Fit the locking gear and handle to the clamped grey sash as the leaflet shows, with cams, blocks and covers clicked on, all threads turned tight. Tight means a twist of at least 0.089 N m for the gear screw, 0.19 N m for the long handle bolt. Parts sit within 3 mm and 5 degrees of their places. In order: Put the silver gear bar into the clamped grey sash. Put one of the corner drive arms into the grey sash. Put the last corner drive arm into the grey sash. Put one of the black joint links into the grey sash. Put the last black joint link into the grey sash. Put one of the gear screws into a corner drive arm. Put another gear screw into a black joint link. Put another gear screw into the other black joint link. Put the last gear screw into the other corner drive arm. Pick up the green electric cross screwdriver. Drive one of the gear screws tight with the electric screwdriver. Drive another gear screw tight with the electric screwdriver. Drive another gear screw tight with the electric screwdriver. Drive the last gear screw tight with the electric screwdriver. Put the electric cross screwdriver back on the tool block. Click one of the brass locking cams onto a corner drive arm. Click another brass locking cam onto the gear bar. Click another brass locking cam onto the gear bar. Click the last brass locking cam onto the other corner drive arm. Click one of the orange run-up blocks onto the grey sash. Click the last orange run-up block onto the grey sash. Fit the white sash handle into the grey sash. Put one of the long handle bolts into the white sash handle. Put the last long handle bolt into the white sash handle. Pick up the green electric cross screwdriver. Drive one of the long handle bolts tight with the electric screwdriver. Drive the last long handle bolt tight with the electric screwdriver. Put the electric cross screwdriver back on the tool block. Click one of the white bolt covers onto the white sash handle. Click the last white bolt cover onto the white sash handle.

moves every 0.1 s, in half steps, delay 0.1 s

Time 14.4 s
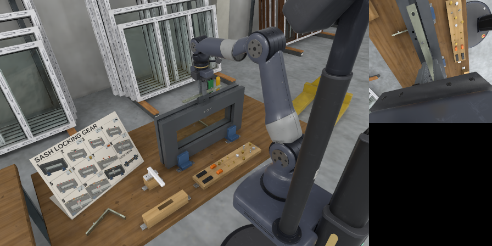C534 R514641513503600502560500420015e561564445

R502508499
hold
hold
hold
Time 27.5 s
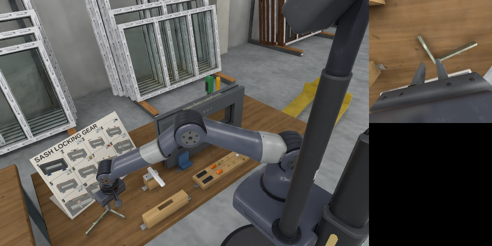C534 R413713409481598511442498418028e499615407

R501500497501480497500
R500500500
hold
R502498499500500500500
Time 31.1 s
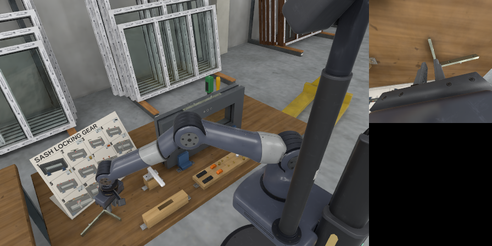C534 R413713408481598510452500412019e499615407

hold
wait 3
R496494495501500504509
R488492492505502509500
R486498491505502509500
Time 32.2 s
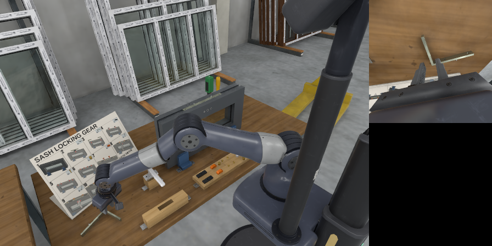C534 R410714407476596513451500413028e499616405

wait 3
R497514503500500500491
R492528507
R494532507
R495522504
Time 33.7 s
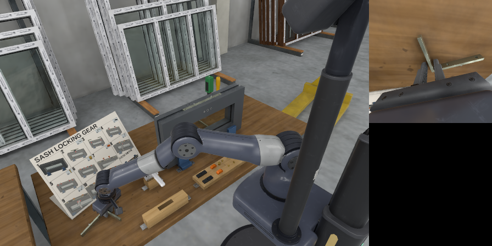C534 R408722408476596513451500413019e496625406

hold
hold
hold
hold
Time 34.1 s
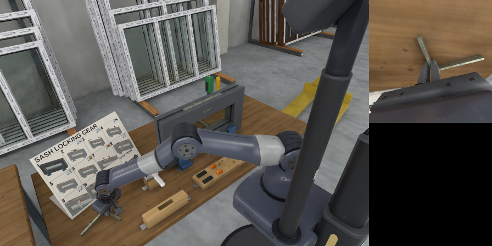C534 R408722408476596513450500413006e496625406

hold
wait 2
R502474499
R503450501501498502500
R509436512504490511500
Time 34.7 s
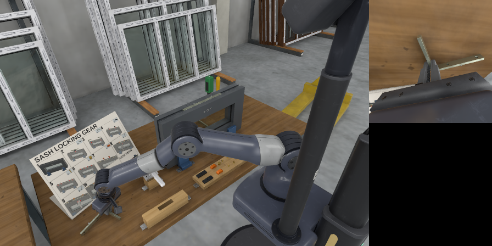C534 R408717408476596513451500413006e497621406

R522434524506484521500
R540430538506486521500
R557430549505490518500
R567434556504492516500
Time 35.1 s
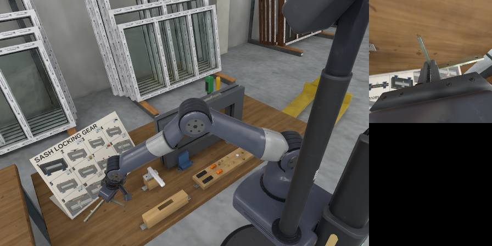C534 R415703416460591514460497408006e507598410

R571438556505494513500
R575444555504498509500
R577448556504500509500
R577452556502500510500
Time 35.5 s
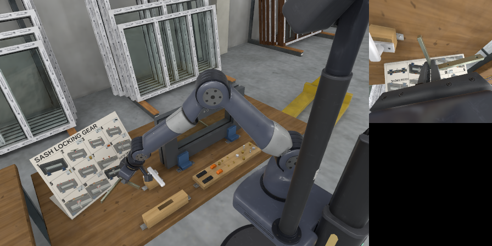C534 R431690428452586516463496407006e521581416

R580452557502502510500
R581456555502504510500
R581458555502504510500
R582458556502504512500
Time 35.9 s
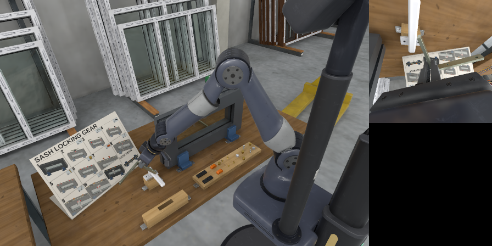C534 R448680440445582518462494408006e537569420

R584460558504506511500
R584462558504508511500
R584462558502510512500
R584462558502512512500
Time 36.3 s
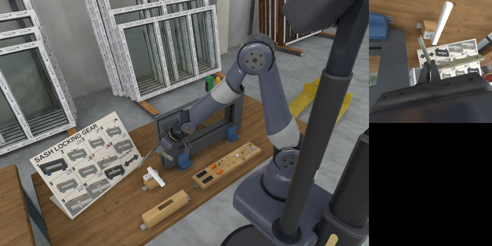C534 R467672453439576523457493410006e553561423

R584464558504514511500
R586466561505516513500
R586466561507516512500
R586466561508518514500
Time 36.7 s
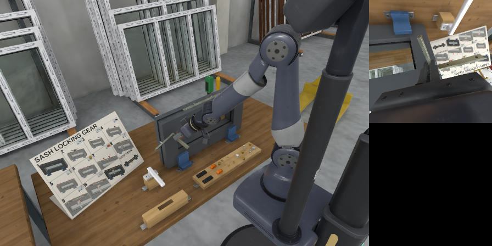C534 R485665466435569533448492415006e568556421

R586466563508520514500
R587468565509522513500
R589468564511522513500
R590470566511524513500
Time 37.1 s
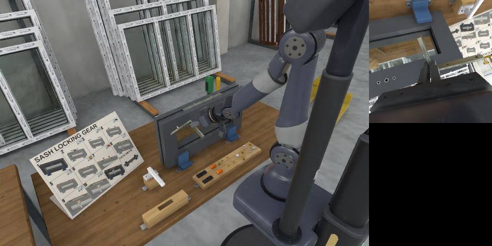C534 R505658479434559547437491423006e580555417

R587470565511524513500
R588470567513526512500
R588472567513526510500
R589472569513526510500
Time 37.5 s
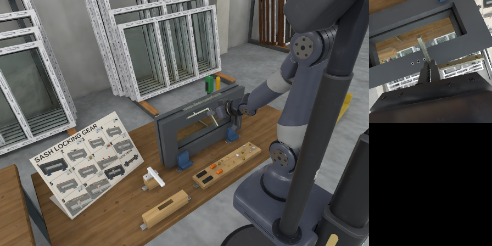C534 R524651493439548564425491435006e584554413

R589474571514526509500
R590474572516526509500
R588474571516524509500
R586476574516522507500
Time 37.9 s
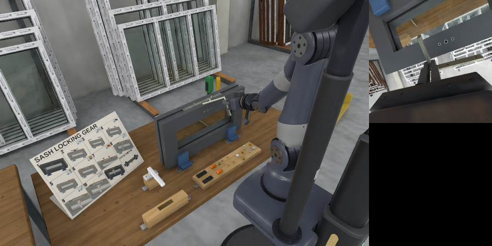C534 R544646508449536578415492449006e584554416

R585476576517520506500
R581478578520516507500
R578480581520514507500
R573482583523510508500
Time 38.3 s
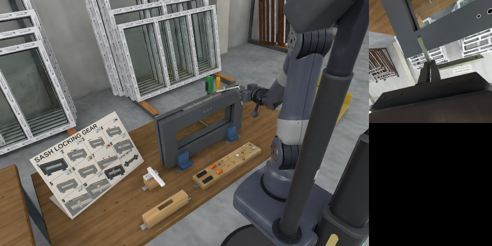C534 R562641525458522588409494458006e585556429

R569484585526504507500
R555490582529498508500
R539498579531492509500
R520508567531486509500
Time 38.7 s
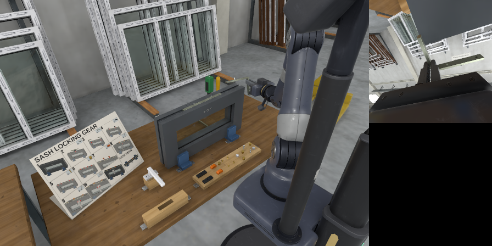C534 R574640543456500590410497456006e593564452

R506518554530482510500
R495532536528480513500
R490542523525480514500
R494544511517486511500
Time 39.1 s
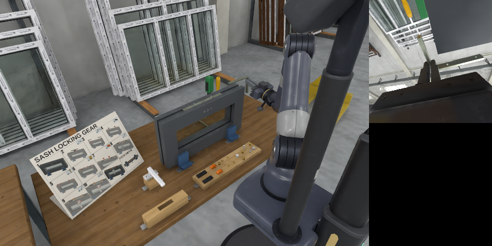C534 R574647552445478580418500443006e600581474

R496540501509492507500
R499524498
hold
R499498498
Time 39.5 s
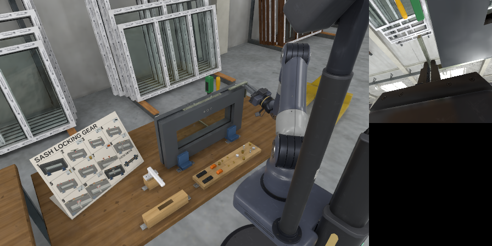C534 R573652552443473577420500440006e601588480

hold
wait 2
R499498496
hold
hold
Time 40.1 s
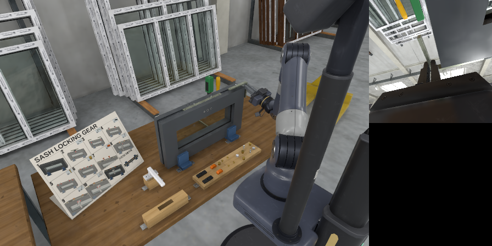C534 R573652552443473577420500440006e601588480

R499498498
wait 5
R499508498501498502500
R497516497501496502500
R499514498501496502500
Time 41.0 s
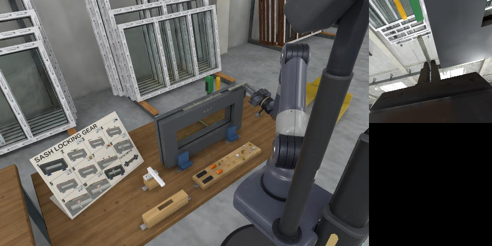C534 R573654552442472576421499439006e601589482

R499506498
hold
R499500498
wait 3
R502500499502500499510
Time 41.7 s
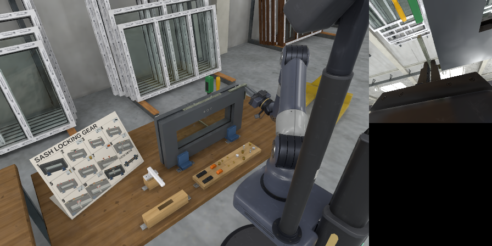C534 R573655552441472576421499438006e602590482

R502500499502500499507
hold
hold
hold
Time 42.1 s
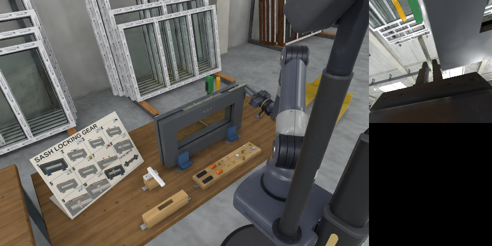C534 R573655552441471576421499438013e602591483

hold
R514504480
R527510464498500501500
R528504468490502502500
R520490479482504505500
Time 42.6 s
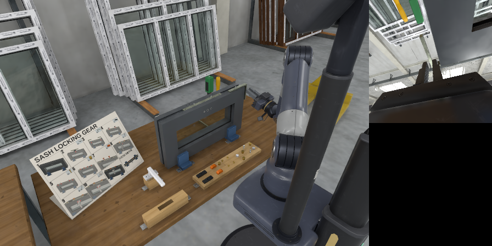C534 R578657547442473577421497439013e606590481

R520470486476508509500
R524454489471512513515
R522448491469512519500
R517450494469512520500
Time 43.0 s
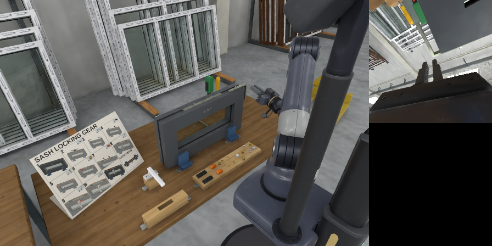C534 R582648545450485585418477448022e603576468

R515456499471514520500
R511460500474514521500
R508464503474512523500
R506468504475512525500
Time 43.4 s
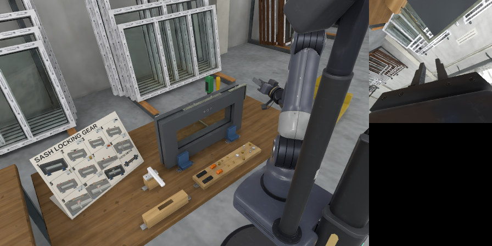C534 R585639545460496592419454463028e598566454

R504472505477514524500
R502476506478514526500
R500482506478514526500
R500486506478514528500
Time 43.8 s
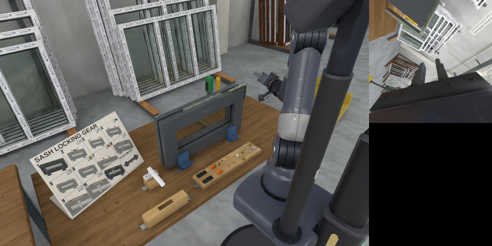C534 R585634546469506595428434481028e593560443

R498486505478514528500
R496488506480512527500
R497490508483514528500
R497492508481514529500
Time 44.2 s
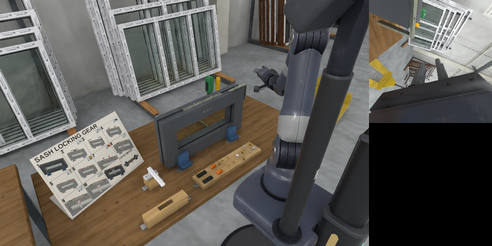C534 R585631548477515596443418499028e589558437

R496494506481514529500
R496496506483516528500
R496496506483516528500
R496498506483516528500
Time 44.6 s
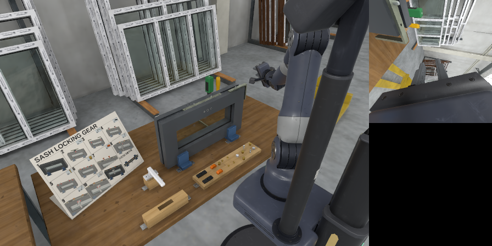C534 R584630550484524596463408517028e587557433

R496498506483516528500
R493498505483516528500
R493500505483516528500
R494500507485518527500
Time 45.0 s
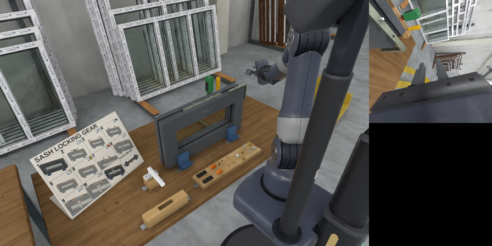C534 R582630551489533594487406532028e586556430

R494502507485518527500
R493502505485518527500
R494502502485520527500
R494502502485520527500
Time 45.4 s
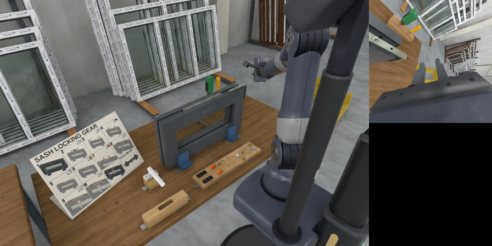C534 R581631552495542590512410543028e585556430

R493504503485520527500
R495504504487520527500
R494504502487522527500
R494504502486522525500
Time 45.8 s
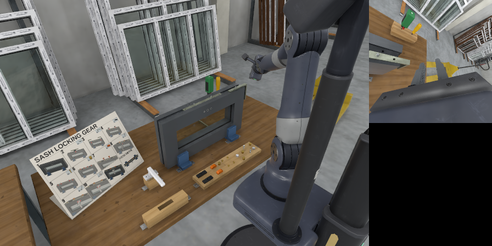C534 R580632553499552586537421548028e584556430

R494504502486522525500
R494506502486524525500
R494506502486524525500
R494506502486524525500
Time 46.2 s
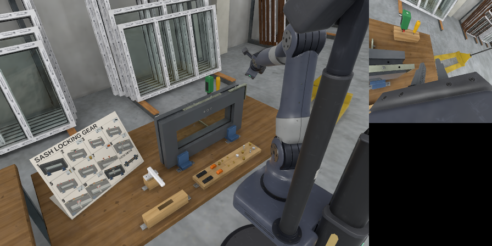C534 R578633554503561579560435547028e583557432

R494504500486524525500
R496504500487524522500
R496506500487526522500
R496506500487526522500
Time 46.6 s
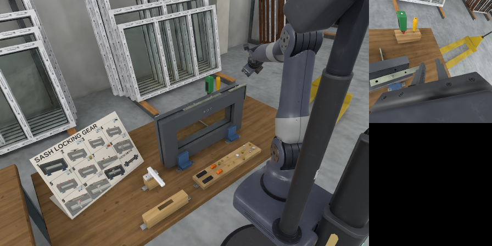C534 R577634554505569572579453540028e582557435

R496506500487526522500
R496506500486526520500
R496506500486528520500
R496506500486528520500
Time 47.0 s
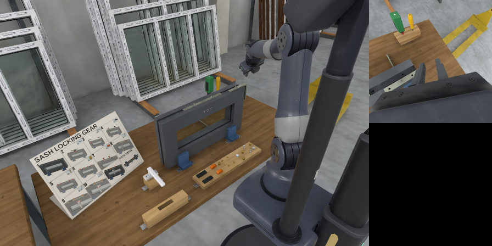C534 R576636554507577563592470526028e582558439

R495506498486528518500
R495506498486528518500
R497506497486528518500
R497506497488528518500
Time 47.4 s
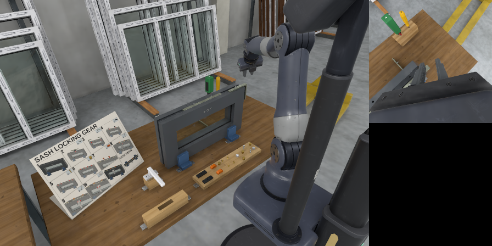C534 R575637554508585552599486507028e581560443

R497506497487530516500
R497506497485530517500
R497506497485530517500
R499506496486530514500
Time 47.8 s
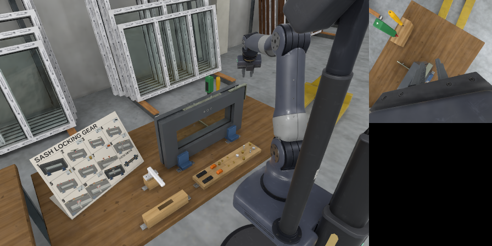C534 R574639553508591541599498485028e580562448

R497506497485530512500
R497506497485530512500
R499506496485530512500
R498504494485530512500
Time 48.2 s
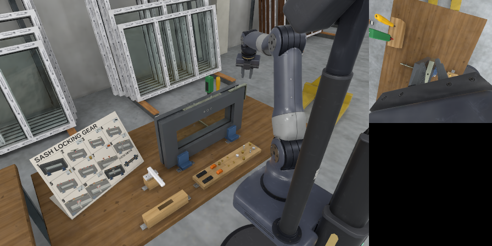C534 R573641553507596528592505462028e580565454

R498506494485532512500
R498506494485532510500
R499506496482532509500
R499506496482532509500
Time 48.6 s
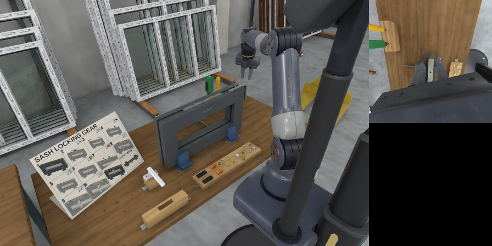C534 R573642552504599515580506440028e580568460

R500506494483532506500
R500504494483530506500
R499504496487524505500
R499502496491516504500
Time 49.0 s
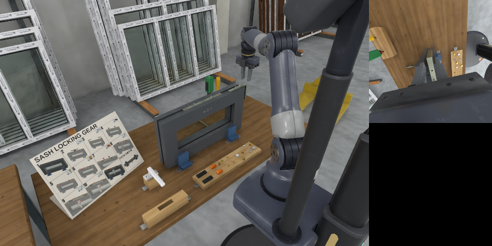C534 R572644551501600502564501424028e580572466

R499500496494508502500
hold
hold
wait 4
R501518502500502500500
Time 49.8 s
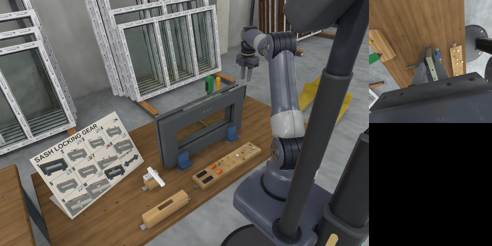C534 R572644551500600500562500421028e580573467

R500534504500504500500
R501536504
R501524502
R500516500
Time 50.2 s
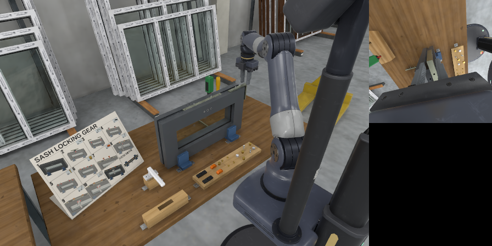C534 R572650552500600499560499420028e580575469

R499510498
R501506497
R501504497
hold
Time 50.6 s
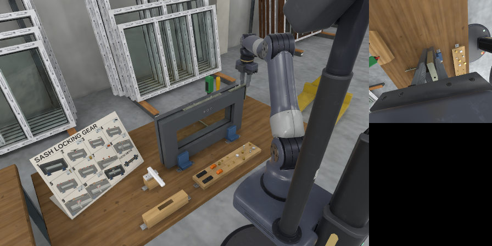C534 R572653552500600500560500420028e580575469

hold
R500498500500500500472
hold
hold
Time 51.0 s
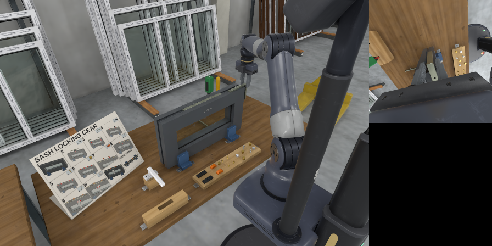C534 R572653552500600500560499420019e580575469

hold
R501498497
hold
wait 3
R504482500
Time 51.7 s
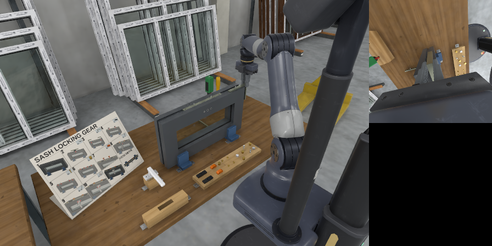C534 R572653552500600499560499420015e580575469

R507466502502496499500
R506472498502484499500
R503486492502474499500
R504492488501468497500
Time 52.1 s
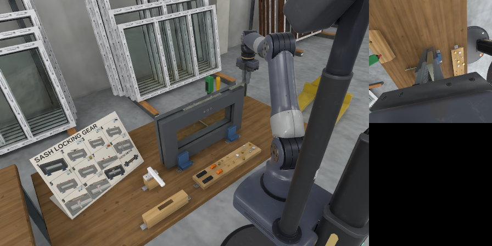C534 R573648552501600500567500425015e580574468

R505490481503464497500
R505492474503464497500
R503490469501464497500
R503490463501462497500
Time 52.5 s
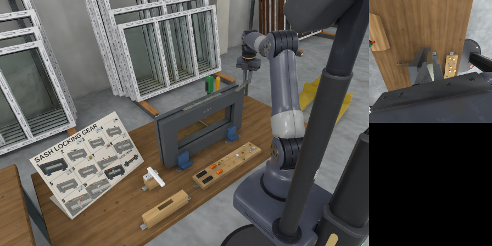C534 R574647548503600503584499446015e580570462

R501490459501462497500
R498490451501464497500
R494488446501464497500
R491486439503462497500
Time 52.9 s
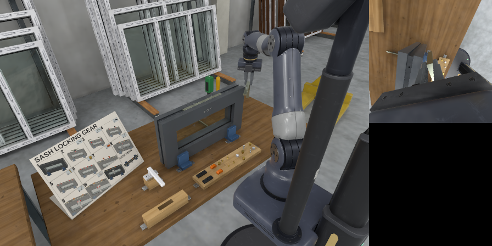C534 R574645538504600505596498472015e581564452

R488488436503464497500
R484488431501464497500
R479486429501462497500
R475486428501464497500
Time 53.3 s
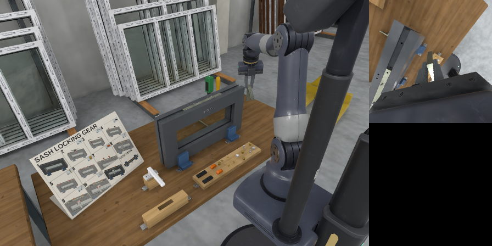C534 R571642524505600509600495501015e581558436

R469488426501464497500
R463488422501464497500
R457486416501462497500
R450486414501462497500
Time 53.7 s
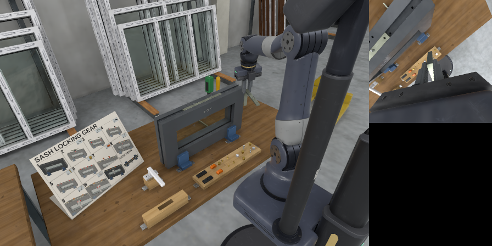C534 R563639507504599512596492529015e583555420

R444488415501464497500
R438488417499464498500
R434488418499464498500
R429490422501464497500
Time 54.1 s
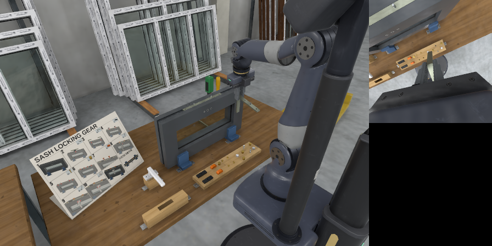C534 R550637488503599514583490554015e588555407

R424490426501464497500
R420490430501464497500
R417492435499466498500
R414494437500466500500
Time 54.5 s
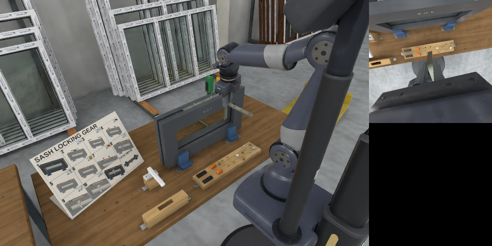C534 R533635472501599517565486575015e591555406

R411494442502466499500
R405494449501464497500
R403498454501464497500
R399500460501466497500
